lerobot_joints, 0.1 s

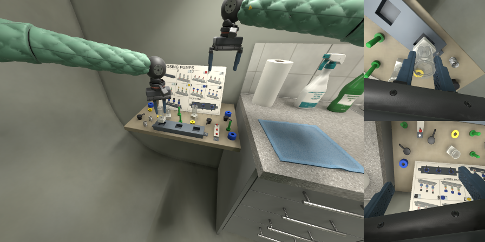R joints 125 47 -104 100 -65 98 -128, 740 -246 300, 0 0 -100, 0 100 0, 110. L joints 121 32 -115 111 112 -75 80, 695 59 107, 1 1 -100, -17 99 0, 29. Torso joints 472. Camera 149 -9 428, 81 -6 -58, -8 -100 0
{"right_j1.pos": 125.5, "right_j2.pos": 46.6, "right_j3.pos": -103.7, "right_j4.pos": 99.6, "right_j5.pos": -64.6, "right_j6.pos": 98.3, "right_j7.pos": -128.1, "right_grip.pos": 100, "left_j1.pos": 121.5, "left_j2.pos": 32.4, "left_j3.pos": -115.0, "left_j4.pos": 111.0, "left_j5.pos": 111.8, "left_j6.pos": -74.9, "left_j7.pos": 79.7, "left_grip.pos": 27, "t1.pos": 472.4}

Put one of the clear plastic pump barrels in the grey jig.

{"right_j1.pos": 125.5, "right_j2.pos": 46.6, "right_j3.pos": -103.7, "right_j4.pos": 99.6, "right_j5.pos": -64.6, "right_j6.pos": 98.3, "right_j7.pos": -128.0, "right_grip.pos": 100, "left_j1.pos": 121.0, "left_j2.pos": 32.4, "left_j3.pos": -115.1, "left_j4.pos": 111.4, "left_j5.pos": 111.4, "left_j6.pos": -74.2, "left_j7.pos": 80.6, "left_grip.pos": 23, "t1.pos": 472.5}
